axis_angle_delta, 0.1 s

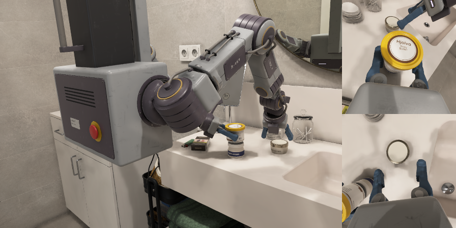R 539 -158 78, 50 18 -85, 35 -94 0, 72. L 452 -38 83, 57 -68 -46, -77 -64 0, 62. Base. Camera -375 -675 437, 63 74 -25, 75 -66 -7

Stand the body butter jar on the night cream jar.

right position: 0.0 0.0 0.0
left position: 0.0 0.0 -0.4; gripper: 5.6
base: 0.0 0.0 0.0
